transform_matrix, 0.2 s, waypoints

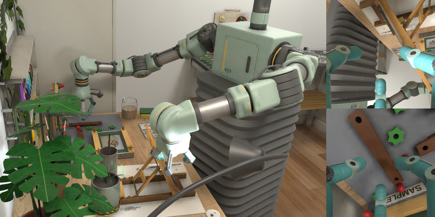R 508 -532 63, 1 0 -100, 99 16 1, 47, tips 0 -32 146, 27 16 146, -28 16 146. L 506 155 235, -49 -45 -75, 87 -35 -36, 61, tips 0 39 147, 33 -19 146, -33 -19 146. Base. Camera 1058 807 763, -55 -72 -42, -81 58 6
right matrix: -0.164 0.986 0.007 0.508 0.986 0.164 0.001 -0.532 0.000 0.007 -1.000 0.063; gripper: 0.047; thumb: 0.000 -0.032 0.146; index: 0.027 0.016 0.146; middle: -0.028 0.016 0.146
left matrix: 0.095 0.867 -0.489 0.506 0.822 -0.345 -0.453 0.155 -0.561 -0.359 -0.746 0.235; gripper: 0.061; thumb: 0.000 0.039 0.147; index: 0.033 -0.019 0.146; middle: -0.033 -0.019 0.146
base: 0.000 0.000 0.000

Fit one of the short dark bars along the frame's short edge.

right matrix: -0.164 0.986 0.007 0.508 0.986 0.164 0.002 -0.533 0.001 0.007 -1.000 0.050; middle: -0.028 0.016 0.147
left matrix: 0.095 0.867 -0.489 0.506 0.821 -0.346 -0.454 0.155 -0.562 -0.359 -0.745 0.235; middle: -0.034 -0.020 0.146
